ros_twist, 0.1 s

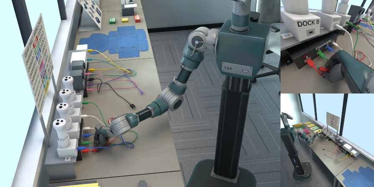R 456 -552 16, 35 -26 -90, -59 -81 0, 9, tips 15 30 124, 15 64 125, 6 43 74, -10 40 66, -22 39 59. Base. Camera 1439 216 1168, -73 -38 -57, -43 90 -5

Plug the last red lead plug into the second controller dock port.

twist: {linear: {x: 0.006, y: 0.009, z: 0.001}, angular: {x: 0.00, y: 0.00, z: 0.00}}
gripper: {position: 0.006}
thumb: {thumb_x: 0.000, thumb_y: 0.000, thumb_z: 0.000}
index: {index_x: 0.000, index_y: 0.000, index_z: 0.000}
middle: {middle_x: 0.000, middle_y: 0.000, middle_z: 0.000}
ring: {ring_x: 0.000, ring_y: 0.000, ring_z: 0.000}
little: {little_x: 0.000, little_y: 0.000, little_z: 0.000}
cmd_vel: {linear: {x: 0.000, y: 0.000}, angular: {z: 0.00}}
